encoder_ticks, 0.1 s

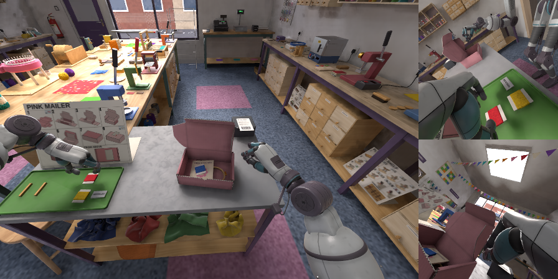R joints 14 23 -1 132 48 -33 -18, 617 -147 139, 68 40 -62, 54 30 78, 0, tips 20 48 154, 25 63 155, 9 54 93. L joints 59 73 -42 86 114 -79 -85, 600 523 50, 0 -1 -100, -5 100 -1, 33, tips 23 -21 138, 23 -95 140, 9 -55 93. Torso joints 482. Base. Head 0 42. Camera 198 0 602, 74 0 -67, 0 -100 0
2211,2310,2037,3547,2595,1674,1841,0,20,48,154,25,63,155,9,54,93,2717,2880,1567,3025,3347,1147,1076,33,23,-21,138,23,-95,140,9,-55,93,482,0,0,2048,2048,2526

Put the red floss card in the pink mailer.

2210,2310,2037,3548,2595,1675,1841,1,21,51,154,25,64,155,9,54,93,2705,2867,1565,3010,3339,1153,1053,33,23,-22,138,23,-95,140,9,-55,93,482,0,0,2048,2047,2526
